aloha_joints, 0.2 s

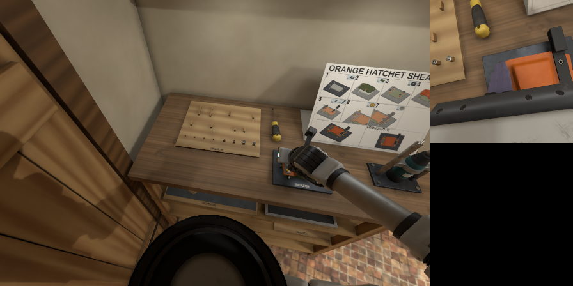R joints 109 96 -112 129 -133 42 56, 612 -306 56, 60 -18 -78, -28 -96 0, 0. Torso joints 657. Base. Camera 243 -6 641, 61 -5 -79, -9 -100 0
[1.904, 1.678, -1.953, 2.249, -2.323, 0.729, 0.985, 0.00, 0.657, 0.000, 0.000, 0.000]

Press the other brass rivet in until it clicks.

[1.899, 1.664, -1.967, 2.238, -2.331, 0.730, 0.984, 0.00, 0.656, 0.000, 0.000, 0.000]
